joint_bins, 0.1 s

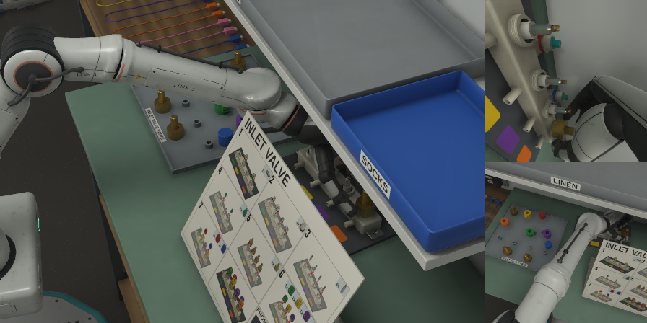R joints 1 31 85 -82 32 18, 836 -157 65, 18 -74 -64, 97 23 1, 25, tips 21 34 177, 21 100 178, 9 61 105, -14 57 94, -31 56 84. Torso joints 320. Base. Camera 407 -1131 1130, 14 72 -68, 98 -22 -3

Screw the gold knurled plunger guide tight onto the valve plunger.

128 128 128 128 128 128 32 128 130 128 128 126 128 128 128 128 128 128 128 128 128 128 128 128 128 128
